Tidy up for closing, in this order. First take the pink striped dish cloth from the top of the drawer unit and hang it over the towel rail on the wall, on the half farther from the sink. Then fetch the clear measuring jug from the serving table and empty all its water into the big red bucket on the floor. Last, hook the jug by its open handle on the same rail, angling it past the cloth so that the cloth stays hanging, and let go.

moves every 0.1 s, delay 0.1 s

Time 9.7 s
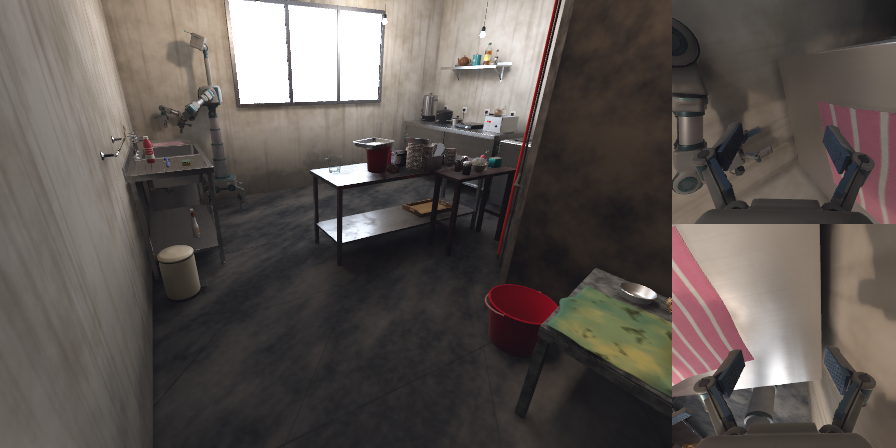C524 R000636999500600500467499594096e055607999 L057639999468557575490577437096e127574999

L518531468466533506500e484492502
L513526461468529504500e485492502
L508520458470526503500e486491502
L504515457471523502500e487492502
L501509457473519502500e489493502
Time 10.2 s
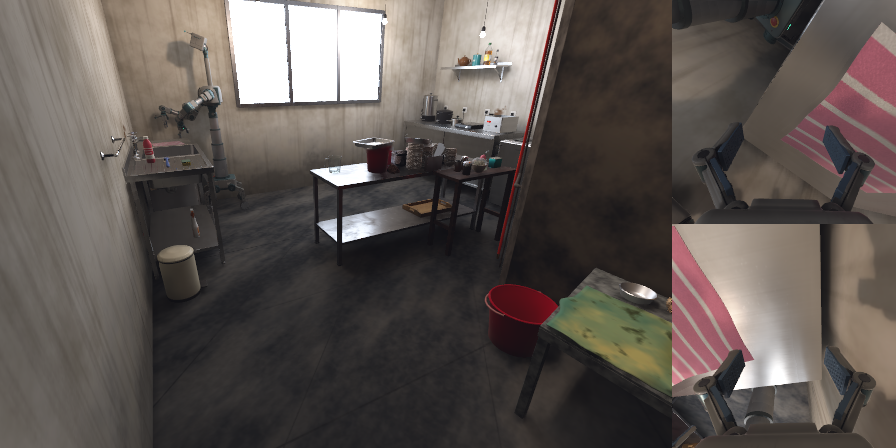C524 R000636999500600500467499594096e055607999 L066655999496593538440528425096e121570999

L499504460477516501500e490493502
L497501465480513500500e490494502
L496498471483510500500e492496502
L497497478487508500500
L497496485490506500500
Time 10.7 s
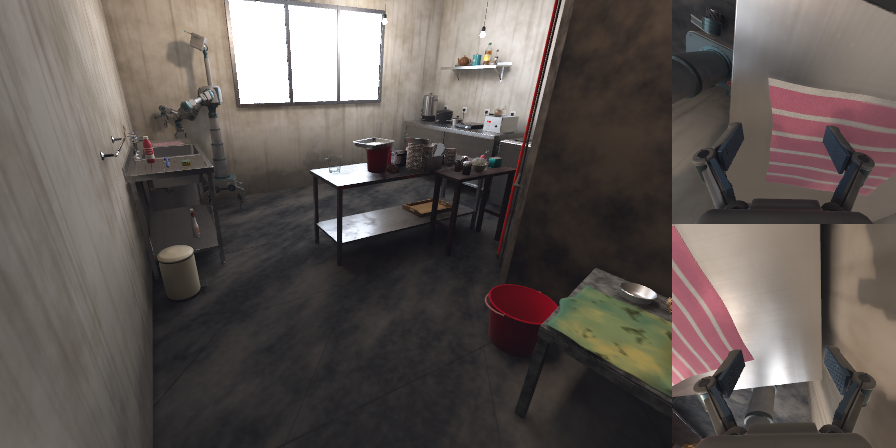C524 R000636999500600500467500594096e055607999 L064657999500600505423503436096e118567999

L499497492494503500500
hold
L500498500
L500498501
hold
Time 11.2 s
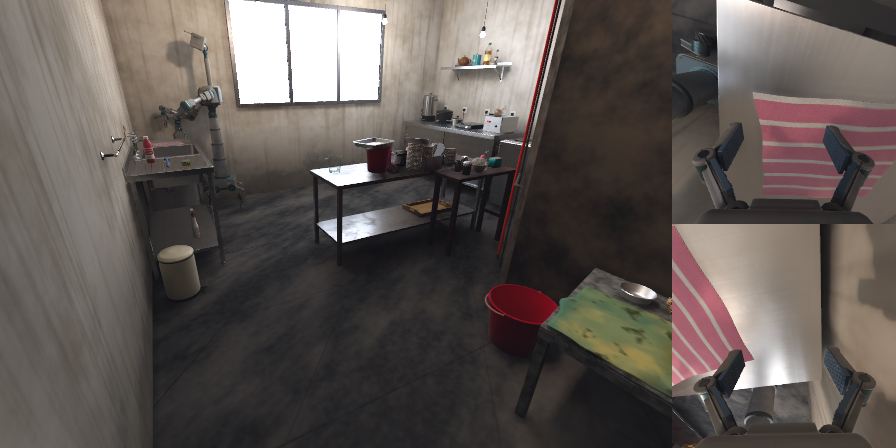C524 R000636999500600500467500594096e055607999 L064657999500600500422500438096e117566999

hold
hold
L501498502
L502497503
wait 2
L501506501499500500485
